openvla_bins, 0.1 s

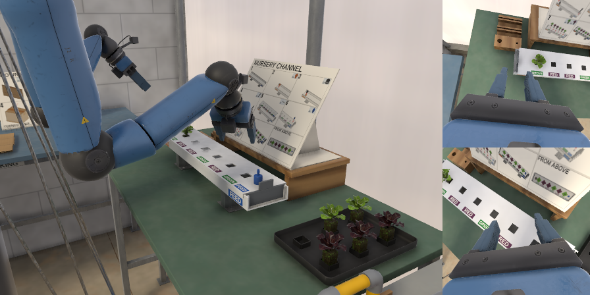R 44 -32 956, 19 53 82, 96 9 -28, 74. L -275 -222 1262, 60 63 49, 40 28 -87, 38. Base. Camera 1321, -2 -95 -33

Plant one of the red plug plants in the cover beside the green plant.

137 134 113 128 139 131 202 128 128 128 128 128 128 103 128 128 128
